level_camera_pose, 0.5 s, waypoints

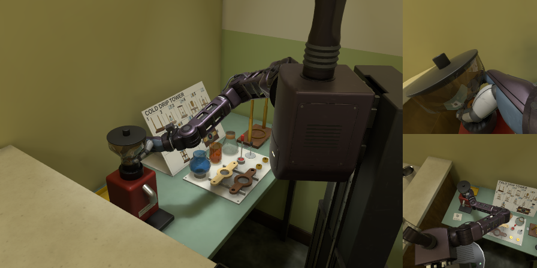R -229 591 882, -70 36 -62, -67 0 74, 50, tips 13 9 104, 19 71 105, 5 71 105, -8 33 54, -18 33 49. Base. Camera 860, 0 50 87, 100 0 0
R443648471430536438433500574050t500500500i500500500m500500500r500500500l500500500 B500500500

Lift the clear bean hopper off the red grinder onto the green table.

R443645471430536438433500574034t502532493i499484498m499483496r500500497l500500497
